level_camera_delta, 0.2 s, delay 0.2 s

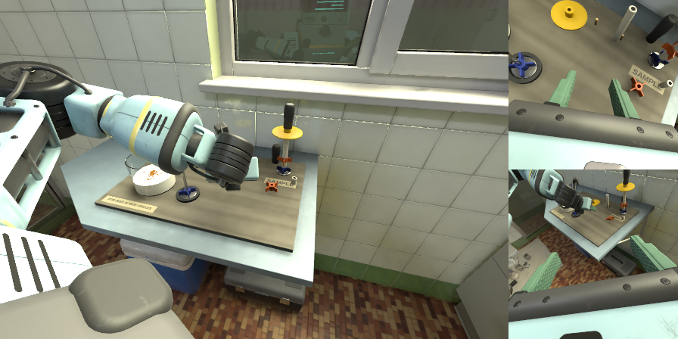R 230 145 91, -53 40 75, 80 -5 59, 110. L -54 342 454, -6 71 71, 100 1 8, 53. Base. Camera 433, 0 58 82, 100 0 0

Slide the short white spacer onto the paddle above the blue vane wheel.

R500500500 L597508533500528499494 B500500500
